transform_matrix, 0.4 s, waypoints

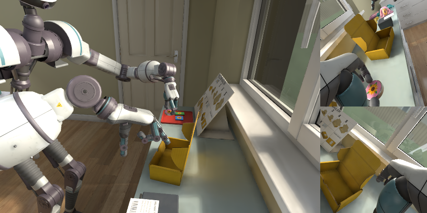R 682 -203 997, 18 9 -98, 88 43 20, 85, tips 22 -14 152, 22 129 153, 9 54 93. L 658 278 899, 2 -3 -100, -57 82 -3, 24, tips 25 -28 133, 25 -90 136, 9 -55 78. Base. Camera 858 -682 1346, -24 89 -39, 96 27 1
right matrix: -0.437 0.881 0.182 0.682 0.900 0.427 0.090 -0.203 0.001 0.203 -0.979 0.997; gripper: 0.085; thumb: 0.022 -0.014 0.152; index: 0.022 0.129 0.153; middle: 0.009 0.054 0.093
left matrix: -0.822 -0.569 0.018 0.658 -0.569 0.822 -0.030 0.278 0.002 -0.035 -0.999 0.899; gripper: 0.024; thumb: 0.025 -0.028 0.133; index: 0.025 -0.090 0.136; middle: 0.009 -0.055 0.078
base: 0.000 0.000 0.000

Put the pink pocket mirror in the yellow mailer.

right matrix: -0.437 0.881 0.183 0.682 0.899 0.427 0.092 -0.203 0.003 0.204 -0.979 0.996; thumb: 0.021 -0.013 0.152
left matrix: -0.810 -0.586 0.014 0.703 -0.586 0.810 -0.019 0.124 0.000 -0.024 -1.000 0.905; gripper: 0.009; thumb: 0.026 -0.039 0.130; index: 0.027 -0.077 0.130
